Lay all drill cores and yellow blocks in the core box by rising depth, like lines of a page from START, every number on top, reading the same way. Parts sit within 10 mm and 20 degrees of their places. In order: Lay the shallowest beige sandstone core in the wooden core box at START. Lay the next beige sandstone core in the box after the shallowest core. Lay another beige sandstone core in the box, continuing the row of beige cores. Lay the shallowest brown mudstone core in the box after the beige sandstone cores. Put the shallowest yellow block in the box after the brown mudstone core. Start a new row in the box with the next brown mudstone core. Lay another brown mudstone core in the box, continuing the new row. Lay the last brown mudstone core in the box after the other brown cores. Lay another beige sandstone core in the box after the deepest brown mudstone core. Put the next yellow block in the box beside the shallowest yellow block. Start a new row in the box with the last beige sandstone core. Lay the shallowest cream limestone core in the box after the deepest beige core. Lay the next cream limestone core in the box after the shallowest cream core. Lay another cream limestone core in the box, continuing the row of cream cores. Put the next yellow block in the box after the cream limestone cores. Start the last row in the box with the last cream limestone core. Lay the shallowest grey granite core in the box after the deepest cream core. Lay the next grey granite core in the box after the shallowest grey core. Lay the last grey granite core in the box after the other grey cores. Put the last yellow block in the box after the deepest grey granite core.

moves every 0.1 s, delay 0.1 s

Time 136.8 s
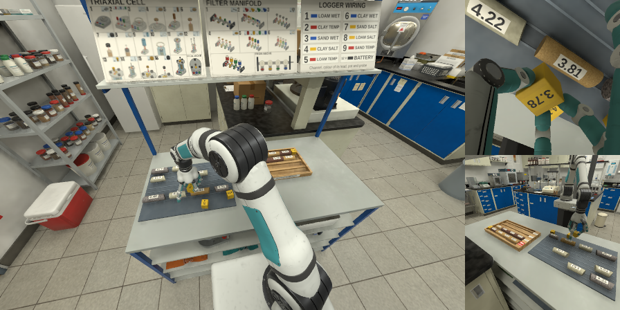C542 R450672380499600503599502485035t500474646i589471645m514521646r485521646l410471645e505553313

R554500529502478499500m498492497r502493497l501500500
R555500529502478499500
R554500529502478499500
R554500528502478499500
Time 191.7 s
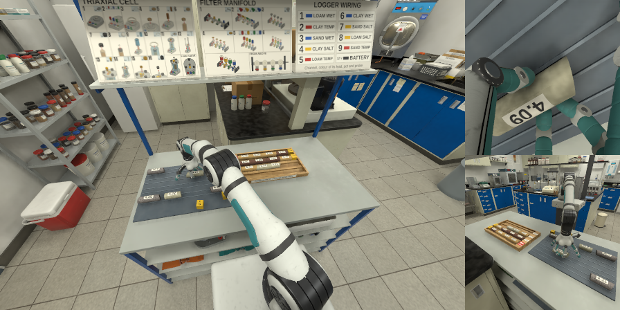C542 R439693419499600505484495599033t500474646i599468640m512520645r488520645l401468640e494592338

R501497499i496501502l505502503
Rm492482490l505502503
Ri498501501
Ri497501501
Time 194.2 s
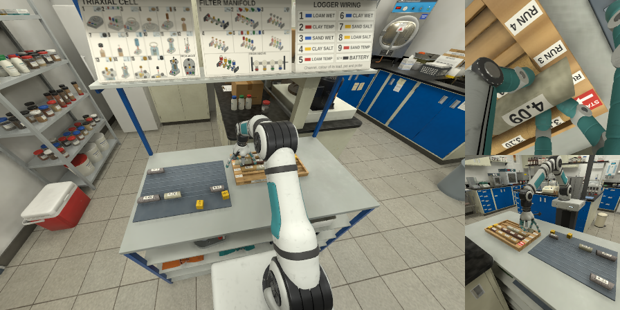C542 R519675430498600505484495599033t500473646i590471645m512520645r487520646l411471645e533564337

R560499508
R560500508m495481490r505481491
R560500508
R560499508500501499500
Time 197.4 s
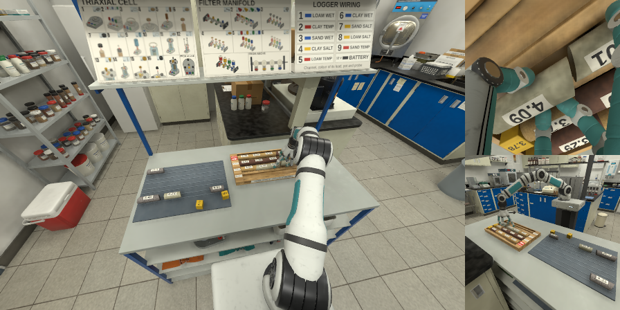C542 R593690440499600509484491598033t500474646i590471645m513520645r487520646l411471645e566584346

R497501498
hold
hold
Rt500520489m496486493r505486493
Rt500508497m499494498r501494498
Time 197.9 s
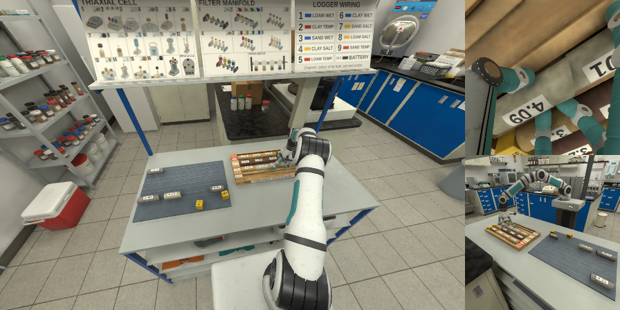C542 R592692440499600509484491598033t500474646i590471645m513520645r487520646l411471645e565584347

Rt500499500m501500500r499500500
R499498499
R499497499m501500500r499500500
R500495499t500500499m501500500r499500500
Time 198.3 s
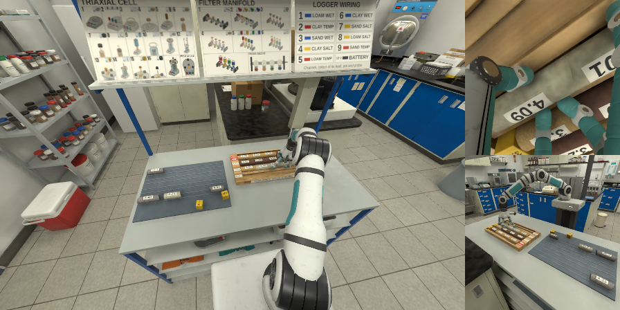C542 R592692440499600509484491598036t500471646i590471645m513521646r486521646l411471645e565584347

R500488499t500498500m502502500r499502500
R498480498t500496500m502503500r498503500
R492470494500503501500t500497500i508498496m503504500r497504500l492497496
R482465489499506501500t500499500i515495491m502502500l484495491
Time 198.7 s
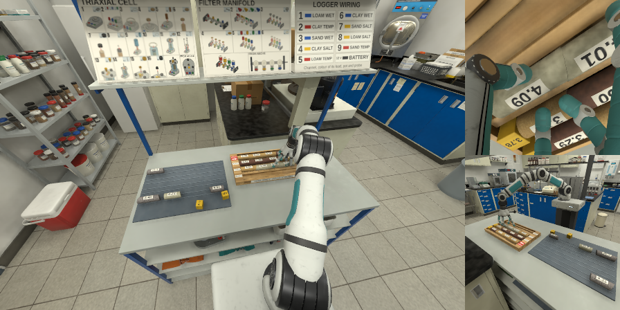C542 R591685440499600509485491598041t500469646i590471645m515523646r484523646l411471645e565582345

R466475480499512500500t500497500i516495490m504504500r496504500l484495490
R452491473499517500500i514495490m504503501l486496490
R447499469499519501500t500498501i509497493m503503501l491497492
R447500469499519501500i505498495l494498495
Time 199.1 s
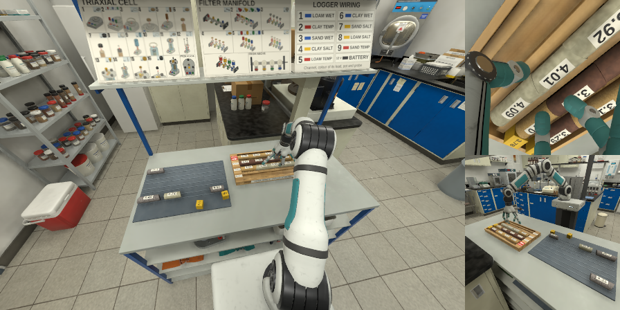C542 R575677431500600508506492600051t500466646i609465633m519527646r480527646l392465634e558568339

R447500469499519501500i503499497l496499497
R447500469498519501500l498499498
R447500469498519501500
R448500469499520500500
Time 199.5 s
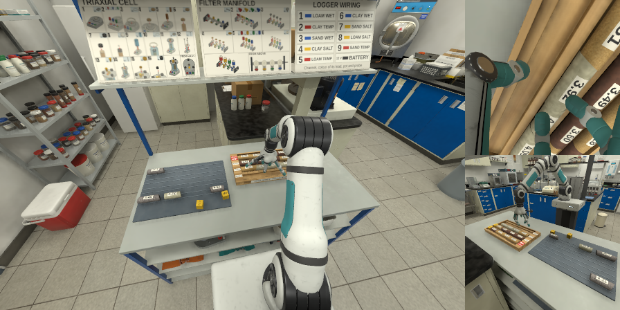C542 R551678417501600506534494594052t500466647i612463629m520528647r480527646l388464630e547557331

R448500469499520500500
R448500469499519501500l498499498
R448500469499519501500
R448500469499519501500
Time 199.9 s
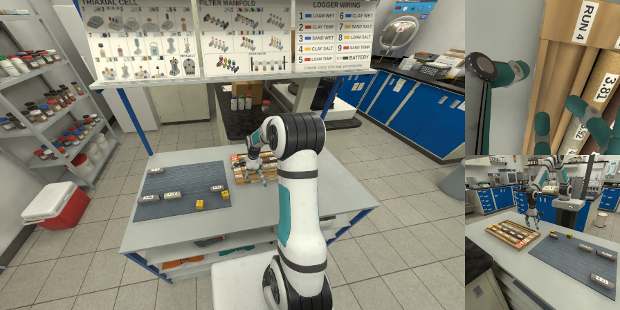C542 R528678404503600505561494579052t500466647i613463629m520528647r480527646l392464633e537551324

R448500469500519500500l496499496
R448500469500520500500
R448500469500520501500
R449500470499519501500
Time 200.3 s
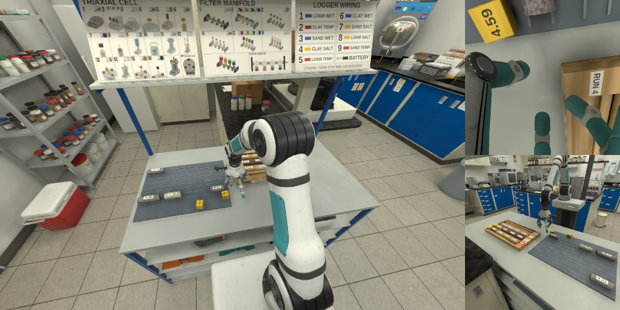C542 R504678391505600504581494558052t500466647i613463629m520528647r480527646l391465633e527548317

R449500470499519500500
R448500470500520500500
R448500469500520500500
R449500469500519501500
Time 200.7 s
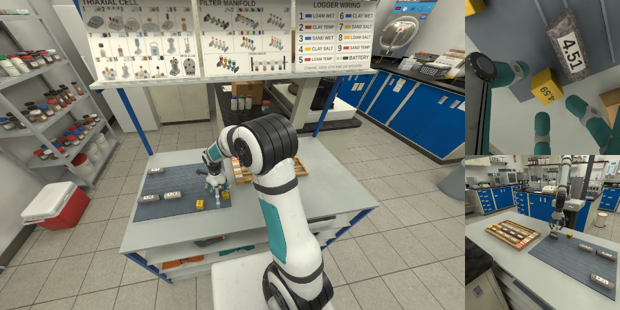C542 R481679378507600502595493531052t500466647i613463629m520528647r480527646l392465633e518547313

R453501472500517501500
R460501476500515500500
R471501482500512500500
R482501488500508500500
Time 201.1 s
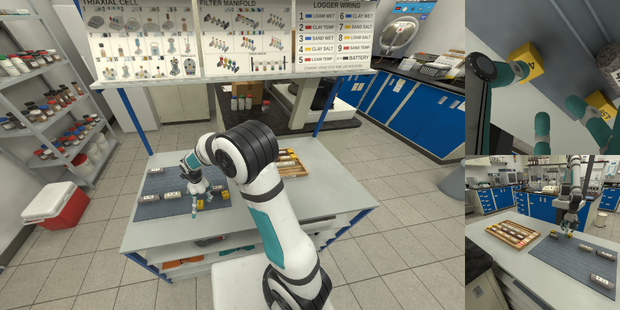C542 R461680366508600501599492507052t500466647i613463629m520528647r480527647l392465633e509549309

R492500494
R498500498
hold
hold
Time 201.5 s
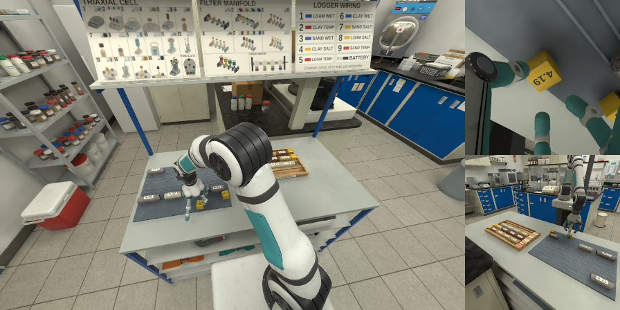C542 R457680364508600500600492502052t500466647i613463629m520528647r480527646l392465633e506550309

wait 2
R503498499
hold
R502499500
hold
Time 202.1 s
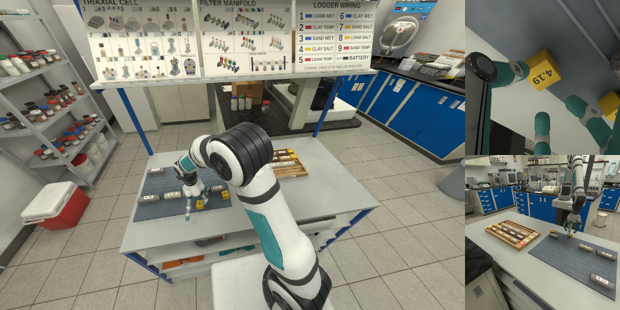C542 R458680364508600500600492502052t500466647i613463629m520528647r480527646l392465633e506550308

hold
hold
R502505499500502501500
R503511500500503501500
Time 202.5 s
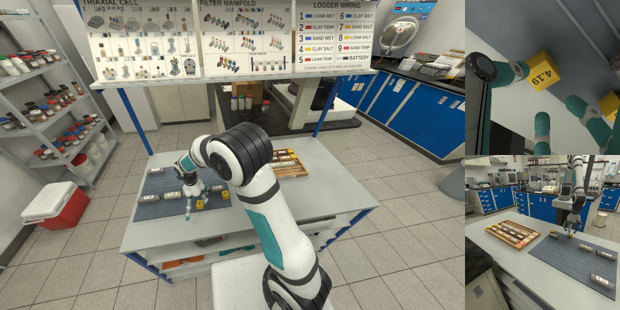C542 R458680364507600500600493502052t500466647i613463629m520528647r480527646l392465633e506550309

R503516500500502500500
R502518500t500502500m499499500r501499500
R502516499
R502512499t500501500
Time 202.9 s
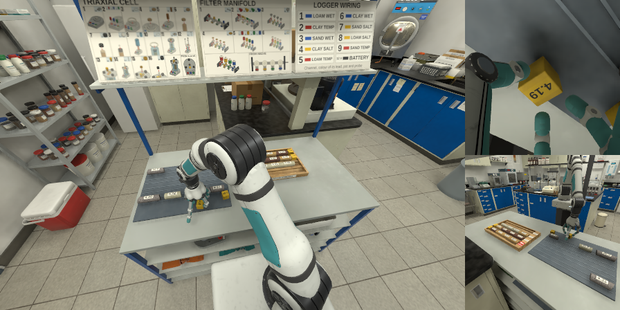C542 R459688365507600500600493499051t500467647i613463629m520527647r480527646l392465633e504553312

R502506499
hold
hold
R501499499t500502500m499498500r501499500
Rt500506500m497496500r503496500
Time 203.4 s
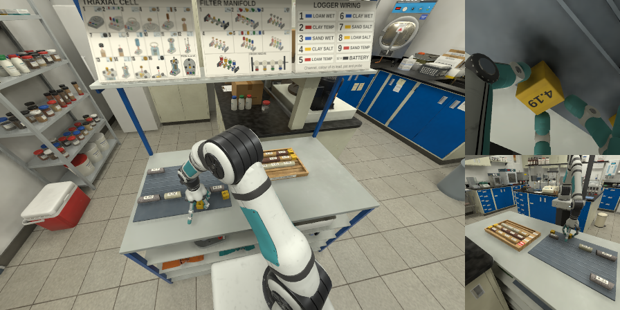C542 R459691365507600500600493499049t500467647i613463629m519527647r481526646l392465633e503554313

Rm497496500
Rt500506500m497496500r503496500
Rt500506500m497496500r503496500
Rt500501500m497495500r503496500
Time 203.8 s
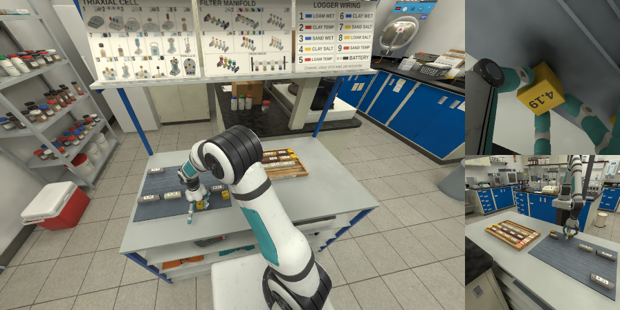C542 R459691365507600500600493499039t500474647i613463629m516522647r484523647l392465633e503554313

Rt500503498m499498499r501498499
Rt500507496i497501503m497496497r502496497l498499498
Rt500511495i494502505m496494496r503494496l501501501
Ri494502505l504502503
Ri494502505m497493497l505502504
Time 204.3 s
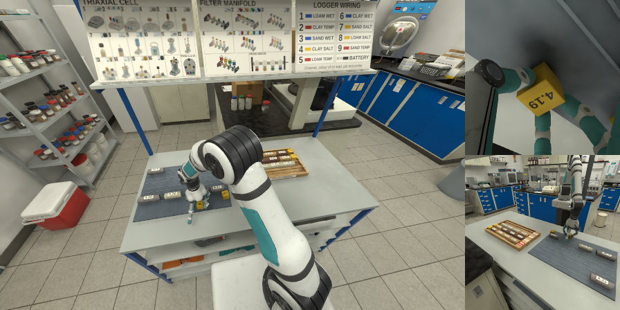C542 R459691365507600500600493499036t500475647i610464632m515521646r485522646l393465634e503554313

Ri494502505l504501503
Ri494502505
Ri494502504l501500500
Ri494502504m498493497
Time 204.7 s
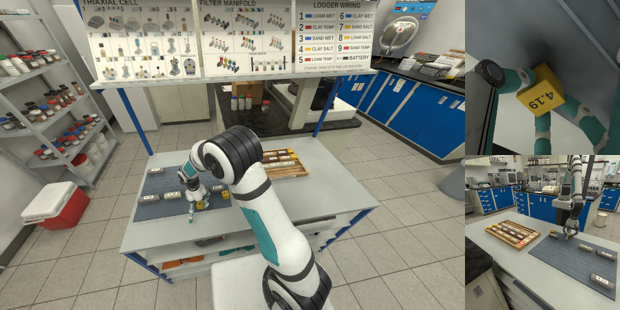C542 R459691365507600500600493499035t500475647i603466638m514521646r485521646l400468640e503554313

R501497499i495502503
R501490499i494502503
R500480500
R500465500i495502502r502494498
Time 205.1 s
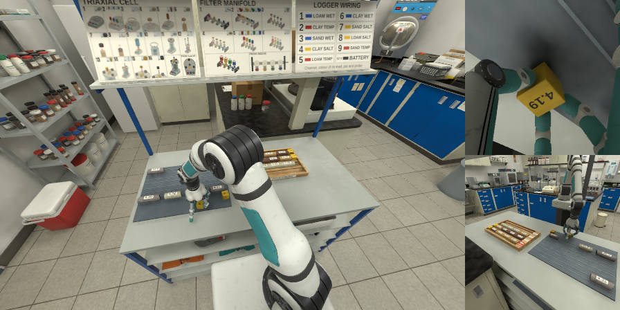C542 R459689364507600500600493499035t500475647i596469642m515521646r485522646l405469643e503554312

R504456502500499500500i495502502
R523465511500493500500
R542480521500487501500
R552492526501484501500
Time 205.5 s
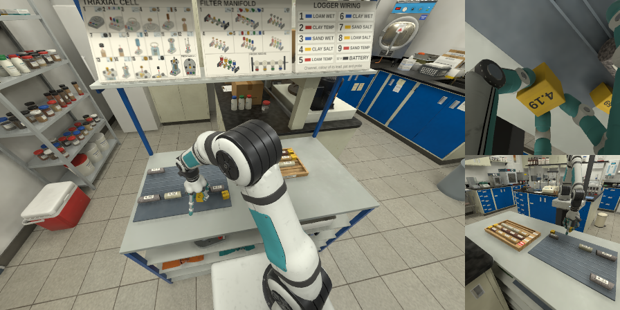C542 R463674367507600501600493504035t500475647i590471644m515521646r485522646l405469643e511547307

R555498526502483500500
R556500526501482500500
R555500527501482500500
R555501526502483500500
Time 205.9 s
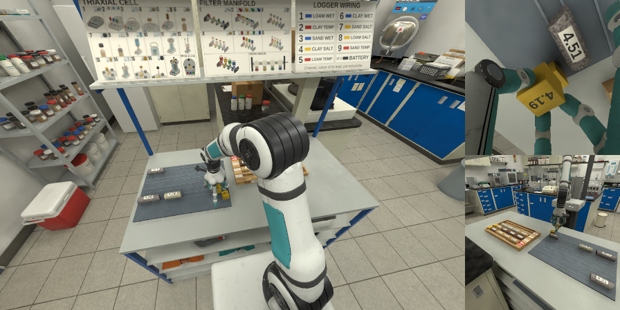C542 R486672379505600503595494529035t500475647i589471645m515521646r485522646l405469643e521544308

R555500526502483500500
R556500526502483499500m498493497r501493498
R556501527502483499500
R555500527502483499500
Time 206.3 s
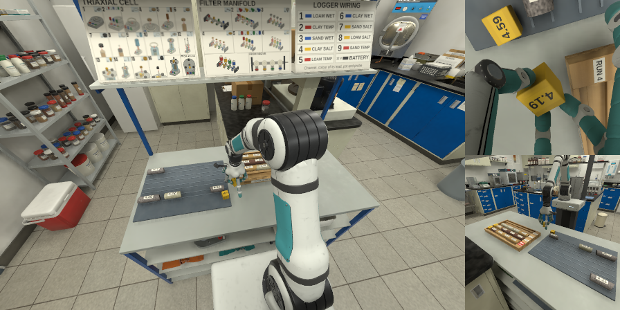C542 R510673391503600507585494553035t500475647i589471645m515521646r485521646l405469643e530544312

R555500527502482499500
R555500526503482499500
R555500526503483499500
R555500526502483499500
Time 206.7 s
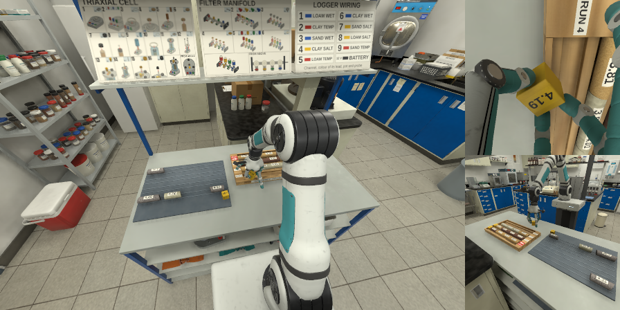C542 R534673403501599510567492573035t500475647i589471645m515521646r484521646l405469643e539546317

R555501526502483498500
R555501526503483498500
R555500526503483498500
R555500526503483498500m499492497r502493497
